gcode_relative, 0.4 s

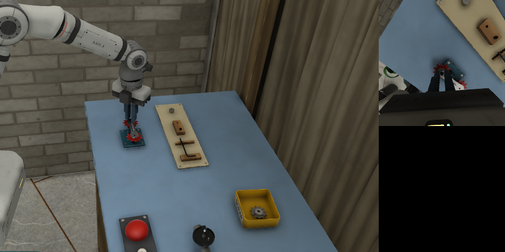R 504 247 64, 1 1 -100, 88 -47 0, 11. Camera 529 -864 910, 12 78 -61, 99 -6 11

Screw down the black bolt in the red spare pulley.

G91 G1 X-0.3 Y0.0 Z2.3 A0.0 B0.1 C37.4 S11.3
